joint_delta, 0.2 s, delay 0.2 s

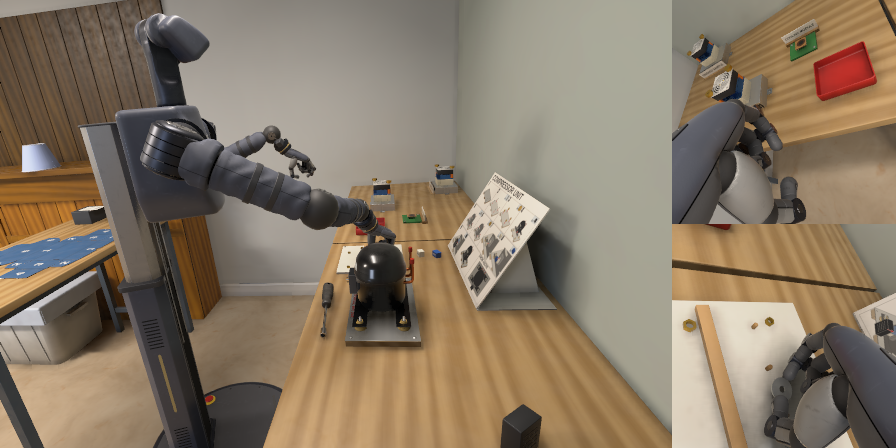R joints 60 8 -90 65 36 -46 51, 610 49 14, 0 0 -100, 91 41 0, 9, tips 18 30 107, 18 63 108, 6 45 64, -10 41 58, -21 41 52. L joints -22 62 35 116 65 -73 9, 430 480 232, 0 0 -100, -100 0 0, 17, tips 17 -24 107, 17 -70 108, 6 -43 74, -10 -40 66, -21 -39 59. Torso joints 767. Base. Camera 219 -1053 538, 20 92 -32, 97 -24 -8

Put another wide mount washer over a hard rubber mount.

R524512495534517477508491t500504498i501495497m500500500r500499500l500500500 L500500501500500499500500t500500500i500500500m500500500r500500500l500500500
